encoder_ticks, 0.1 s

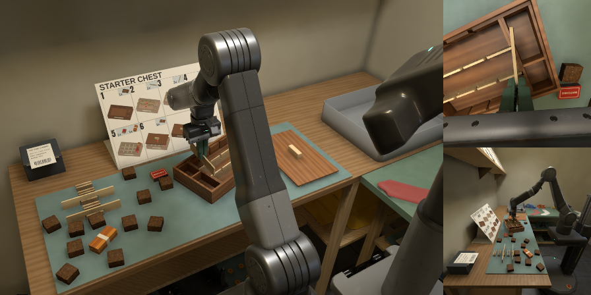R joints 2 43 80 0 57 -4, 592 -82 952, 0 1 -100, -4 100 1, 3. Torso joints 485. Base. Camera -312 363 1741, 69 -40 -60, -48 -88 2
2070,2538,2954,2052,2699,1998,3,485,0,0,2048

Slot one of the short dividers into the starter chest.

2110,2549,2949,2045,2695,1859,0,485,0,0,2048
